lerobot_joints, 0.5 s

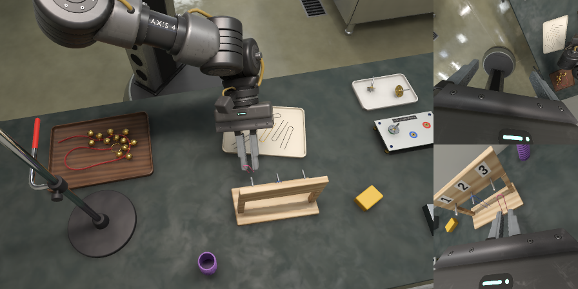R joints 50 40 -84 83 -39 -74 -11, 584 -417 59, 52 -55 -65, -83 -51 -24, 11. L joints 128 -5 -121 102 -48 30 -162, 457 -9 388, 0 0 -100, 0 -100 0, 110. Torso joints 836. Camera 706 -688 669, -29 39 -87, 82 57 -2
{"right_j1.pos": 49.9, "right_j2.pos": 40.1, "right_j3.pos": -84.5, "right_j4.pos": 83.1, "right_j5.pos": -39.5, "right_j6.pos": -74.5, "right_j7.pos": -10.6, "right_grip.pos": 10, "left_j1.pos": 128.3, "left_j2.pos": -5.1, "left_j3.pos": -121.2, "left_j4.pos": 102.4, "left_j5.pos": -48.2, "left_j6.pos": 30.4, "left_j7.pos": -161.7, "left_grip.pos": 100, "t1.pos": 836.3}

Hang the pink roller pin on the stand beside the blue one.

{"right_j1.pos": 56.7, "right_j2.pos": 36.3, "right_j3.pos": -103.9, "right_j4.pos": 79.0, "right_j5.pos": -34.7, "right_j6.pos": -79.0, "right_j7.pos": -18.0, "right_grip.pos": 9, "left_j1.pos": 128.3, "left_j2.pos": -5.1, "left_j3.pos": -121.2, "left_j4.pos": 102.4, "left_j5.pos": -48.2, "left_j6.pos": 30.4, "left_j7.pos": -161.7, "left_grip.pos": 100, "t1.pos": 836.3}
